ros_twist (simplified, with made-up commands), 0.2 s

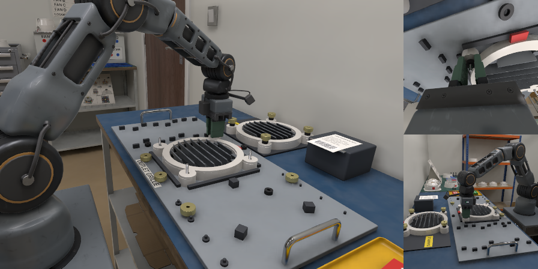R 535 183 851, 0 0 -100, -7 -100 0, 17. Base. Camera 132 -475 1129, 45 82 -35, 88 -47 3

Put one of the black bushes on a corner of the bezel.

twist: {linear: {x: 0.000, y: 0.000, z: -0.005}, angular: {x: 0.00, y: 0.00, z: 0.00}}
gripper: {position: 0.032}
cmd_vel: {linear: {x: 0.000, y: 0.000}, angular: {z: 0.00}}
